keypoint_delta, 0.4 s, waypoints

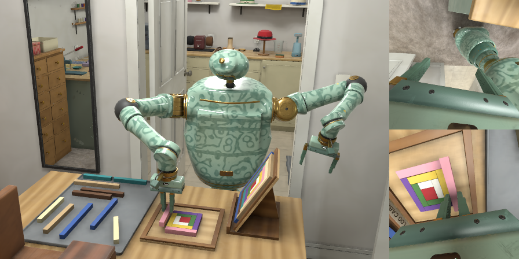R -80 748 1287, 1 100 1, -98 0 20, 16. L 512 695 1557, -13 96 23, -94 -19 27, 110. Base. Camera 806, 1 33 94, 100 -2 0

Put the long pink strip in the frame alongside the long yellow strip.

R500518502494501499507501496 L500499500500501498500501499 B500501500
